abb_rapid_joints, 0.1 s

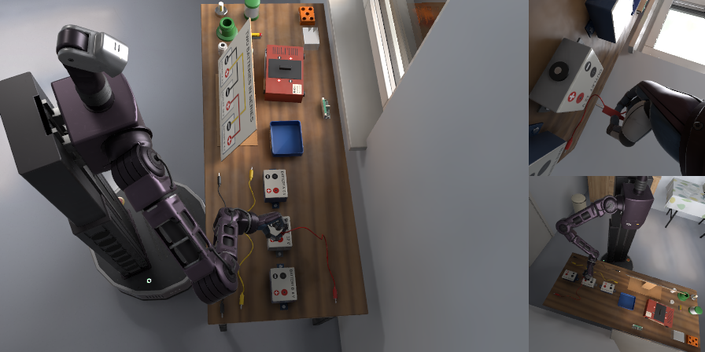R joints 28 70 -88 116 -35 -73 48, 389 -361 115, 41 -78 -47, 87 49 -5, 0, tips 15 29 90, 16 46 92, 5 38 52, -9 36 46, -19 35 42. Torso joints 725. Base. Camera 90 -630 1503, 22 31 -92, 90 -43 7
MoveAbsJ [27.8,69.8,-87.7,116.0,-34.7,-72.5,48.1], vmax, fine, tool0;
g_MoveTo 0.3;
Set_thumb [15.3,29.1,89.6];
Set_index [15.7,46.3,91.5];
Set_middle [5.3,37.7,52.2];
Set_ring [-8.9,36.1,46.3];
Set_little [-18.7,35.3,42.3];
Set_torso [725.4];
Set_base [0.0,0.0,0.0];

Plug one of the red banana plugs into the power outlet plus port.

MoveAbsJ [26.6,67.3,-88.3,112.1,-36.9,-72.6,48.6], vmax, fine, tool0;
g_MoveTo 0.0;
Set_thumb [16.3,41.1,82.6];
Set_index [17.7,34.3,83.5];
Set_middle [5.3,38.4,51.4];
Set_ring [-9.1,36.0,46.3];
Set_little [-18.6,35.3,41.5];
